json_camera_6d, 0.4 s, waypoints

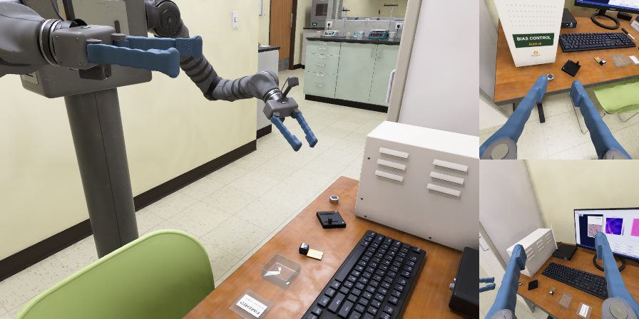R -78 -148 471, 99 10 -6, -10 44 -89, 124. L 186 -49 965, 43 78 -46, -86 20 -47, 42. Camera 1232, 0 -91 -40
{"right": {"position": [-0.078, -0.148, 0.471], "rotation": [0.066, -0.894, -0.444, -0.102, 0.436, -0.894], "gripper": 0.124}, "left": {"position": [0.186, -0.049, 0.965], "rotation": [0.274, -0.597, -0.754, -0.858, 0.202, -0.472], "gripper": 0.042}}

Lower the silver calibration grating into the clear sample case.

{"right": {"position": [-0.078, -0.148, 0.471], "rotation": [0.066, -0.894, -0.444, -0.100, 0.437, -0.894], "gripper": 0.124}, "left": {"position": [0.259, 0.059, 0.924], "rotation": [0.389, -0.473, -0.790, -0.804, 0.244, -0.542], "gripper": 0.042}}
